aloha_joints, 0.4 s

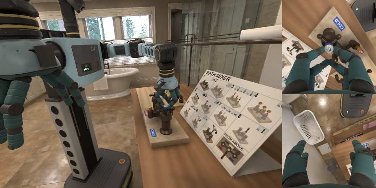R joints -39 85 66 116 -82 115 113, 345 -429 304, 0 0 -100, 0 100 0, 112, tips 19 -66 131, 19 66 131, -19 66 131, -19 -66 131. L joints 91 -10 -95 47 88 -91 36, 537 -56 165, 4 10 -99, -93 36 0, 11, tips 18 14 130, 19 -14 130, -19 -5 127, -19 5 127. Torso joints 650. Base. Camera 586 -578 416, -30 89 -36, 95 29 -7
[1.585, -0.174, -1.653, 0.823, 1.544, -1.580, 0.628, 0.10, 0.018, 0.014, 0.130, 0.019, -0.014, 0.130, -0.019, -0.005, 0.127, -0.019, 0.005, 0.127, -0.683, 1.481, 1.145, 2.022, -1.425, 2.013, 1.981, 1.00, 0.019, -0.066, 0.131, 0.019, 0.066, 0.131, -0.019, 0.066, 0.131, -0.019, -0.066, 0.131, 0.650, 0.000, 0.000, 0.000]

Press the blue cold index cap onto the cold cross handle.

[1.587, -0.178, -1.648, 0.821, 1.547, -1.580, 0.628, 0.16, 0.018, 0.018, 0.130, 0.019, -0.019, 0.130, -0.019, -0.009, 0.127, -0.019, 0.010, 0.127, -0.683, 1.480, 1.145, 2.023, -1.426, 2.012, 1.980, 1.00, 0.019, -0.066, 0.131, 0.019, 0.066, 0.131, -0.019, 0.066, 0.131, -0.019, -0.066, 0.131, 0.650, 0.000, 0.000, 0.000]
